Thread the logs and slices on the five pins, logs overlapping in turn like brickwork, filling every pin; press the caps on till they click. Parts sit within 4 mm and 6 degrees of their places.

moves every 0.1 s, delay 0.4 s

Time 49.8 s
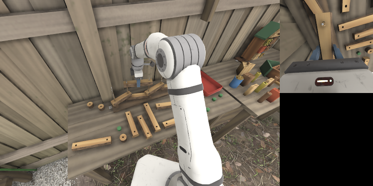C548 R495639392501600499514499401043e522538313 E516548

R500508499
R500502499
R501500499500499500500
hold
R500500500
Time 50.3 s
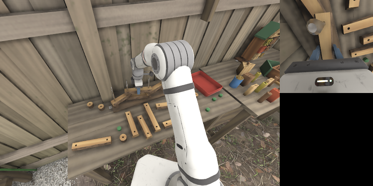C548 R495655392501600500514499401043e520544320 E516548

R500500500500500500515
hold
hold
hold
R500499500
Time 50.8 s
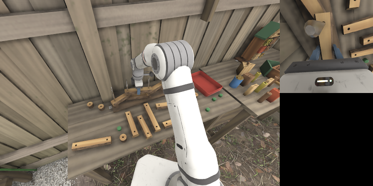C548 R495656392500600499515499401043e520544320 E516548

R500493500
R500484500
R500470500
R499458499
R498450497
